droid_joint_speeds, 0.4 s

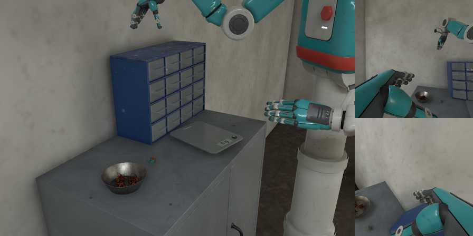R joints 39 10 10 99 -2 -101 22, 413 -236 413, 11 18 -98, 84 -54 -1, 63, tips 10 -8 81, 14 69 82, 3 70 83, -8 70 80, -19 69 68. L joints -36 38 -16 105 -18 33 86, 183 87 267, 19 -89 -43, -90 2 -44, 63, tips 10 8 81, 14 -69 82, 3 -70 83, -8 -70 80, -19 -69 68. Torso joints 710. Camera 513 593 489, -20 -90 -38, -98 22 -2

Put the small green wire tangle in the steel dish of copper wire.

[0.03, -0.01, 0.01, 0.01, -0.02, -0.02, -0.02, 0.00, 0.000, 0.000, 0.000, 0.000, 0.000, 0.000, 0.000, 0.000, 0.000, 0.000, 0.000, 0.000, 0.000, 0.000, 0.000, 0.03, 0.11, -0.10, 0.03, 0.24, -0.04, -0.19, 0.00, 0.000, 0.000, 0.000, 0.000, 0.000, 0.000, 0.000, 0.000, 0.000, 0.000, 0.000, 0.000, 0.000, 0.000, 0.000, -0.080]
